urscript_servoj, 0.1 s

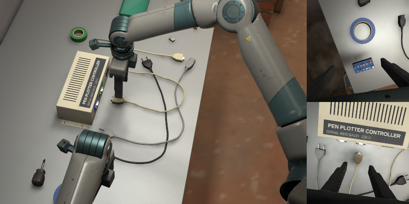R joints -56 141 28 78 128 -61 5, 683 -443 966, 1 0 -100, 17 -99 0, 60. L joints 101 14 -88 96 -79 94 -98, 568 -17 1053, 0 0 -100, 0 -100 0, 128. Torso joints 689. Camera 285 491 2291, 17 -56 -81, -93 -36 5
servoj([-0.9851, 2.4691, 0.4809, 1.3616, 2.2331, -1.0598, 0.0890]) # right
rq_move(136) # right
servoj([1.7632, 0.2465, -1.5346, 1.6720, -1.3785, 1.6346, -1.7060]) # left
rq_move(0) # left
set_torso([0.689])

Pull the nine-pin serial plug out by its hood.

servoj([-0.9178, 2.4288, 0.5096, 1.4067, 2.1994, -1.1326, 0.1161]) # right
servoj([1.7623, 0.2453, -1.5353, 1.6697, -1.3795, 1.6344, -1.7073]) # left
